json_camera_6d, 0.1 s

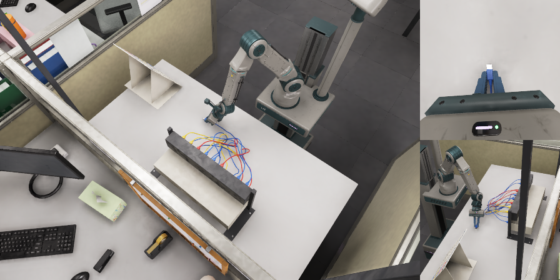R -14 -119 1673, -44 21 87, 44 -80 41, 13. Base. Camera 1431, -4 -48 -88
{"arm": {"position": [-0.014, -0.119, 1.673], "rotation": [-0.784, -0.567, -0.253, 0.441, -0.796, 0.415], "gripper": 0.013}, "base": [0.000, 0.000, 0.000]}

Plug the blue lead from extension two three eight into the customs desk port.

{"arm": {"position": [-0.015, -0.138, 1.639], "rotation": [-0.784, -0.567, -0.252, 0.441, -0.795, 0.416], "gripper": 0.000}, "base": [0.000, 0.000, 0.000]}
